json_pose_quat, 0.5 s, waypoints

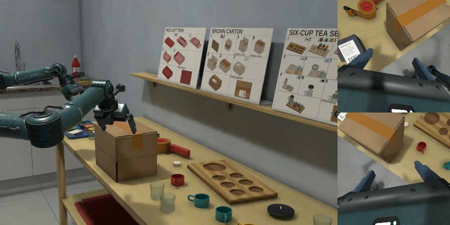R 563 -126 254, 39 47 -79, 77 -64 0, 110. L 526 341 249, 46 -38 -80, -63 -78 0, 110. Base. Camera 191 -1470 616, 38 90 -21, 92 -39 1
{"right": {"position": [0.563, -0.126, 0.254], "rotation": [0.137, -0.856, -0.403, -0.293], "gripper": 0.110}, "left": {"position": [0.526, 0.341, 0.249], "rotation": [0.107, 0.895, -0.316, 0.297], "gripper": 0.110}, "base": [0.000, 0.000, 0.000]}

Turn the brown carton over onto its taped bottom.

{"right": {"position": [0.577, -0.094, 0.178], "rotation": [0.276, -0.731, -0.414, -0.466]}, "left": {"position": [0.541, 0.298, 0.173], "rotation": [0.231, 0.772, -0.340, 0.485]}}
